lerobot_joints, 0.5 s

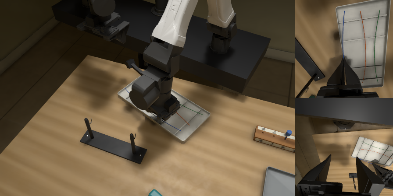R joints 52 28 79 71 92 51, 269 14 170, 4 0 -100, -1 100 0, 75. L joints 5 26 116 38 85 83, 382 213 42, 0 -9 -100, -98 21 -2, 1. Camera 807 529 683, -54 -40 -74, -56 83 -4
{"right_j1.pos": 51.8, "right_j2.pos": 28.4, "right_j3.pos": 79.2, "right_j4.pos": 70.9, "right_j5.pos": 91.7, "right_j6.pos": 51.2, "right_grip.pos": 100, "left_j1.pos": 5.0, "left_j2.pos": 25.7, "left_j3.pos": 116.2, "left_j4.pos": 37.8, "left_j5.pos": 85.0, "left_j6.pos": 82.7, "left_grip.pos": 1}

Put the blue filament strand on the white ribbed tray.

{"right_j1.pos": 51.8, "right_j2.pos": 28.4, "right_j3.pos": 79.2, "right_j4.pos": 70.9, "right_j5.pos": 91.7, "right_j6.pos": 51.2, "right_grip.pos": 100, "left_j1.pos": 5.0, "left_j2.pos": 25.7, "left_j3.pos": 122.9, "left_j4.pos": 30.6, "left_j5.pos": 85.4, "left_j6.pos": 83.5, "left_grip.pos": 0}
